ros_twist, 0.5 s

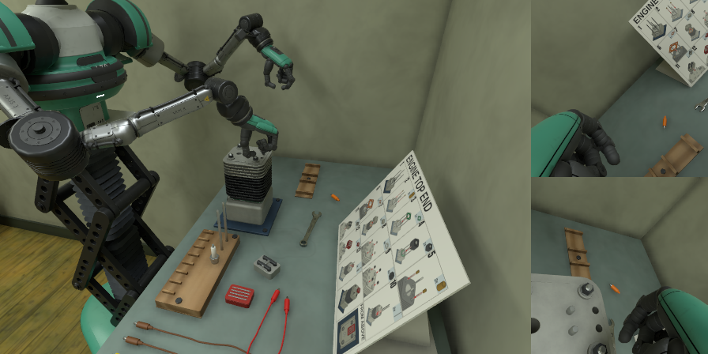R 520 24 227, 0 0 -100, 63 78 0, 7, tips 18 31 107, 18 63 108, 6 43 74, -10 40 66, -22 39 59. L 503 304 335, 0 0 -100, -98 18 0, 10, tips 18 -29 106, 18 -64 108, 7 -44 74, -10 -40 66, -21 -39 59. Base. Camera 747 -676 582, -25 83 -49, 96 28 -1

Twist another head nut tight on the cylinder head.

right_twist: {linear: {x: -0.019, y: 0.015, z: -0.022}, angular: {x: -0.01, y: -0.02, z: 0.26}}
right_gripper: {position: 0.007}
right_thumb: {thumb_x: 0.000, thumb_y: 0.000, thumb_z: 0.000}
right_index: {index_x: 0.000, index_y: 0.000, index_z: 0.000}
right_middle: {middle_x: 0.000, middle_y: 0.000, middle_z: 0.000}
right_ring: {ring_x: 0.000, ring_y: 0.000, ring_z: 0.000}
right_little: {little_x: 0.000, little_y: 0.000, little_z: 0.000}
left_twist: {linear: {x: 0.000, y: 0.000, z: 0.000}, angular: {x: 0.00, y: 0.00, z: 0.00}}
left_gripper: {position: 0.010}
left_thumb: {thumb_x: 0.000, thumb_y: 0.000, thumb_z: 0.000}
left_index: {index_x: 0.000, index_y: 0.000, index_z: 0.000}
left_middle: {middle_x: 0.000, middle_y: 0.000, middle_z: 0.000}
left_ring: {ring_x: 0.000, ring_y: 0.000, ring_z: 0.000}
left_little: {little_x: 0.000, little_y: 0.000, little_z: 0.000}
cmd_vel: {linear: {x: 0.000, y: 0.000}, angular: {z: 0.000}}
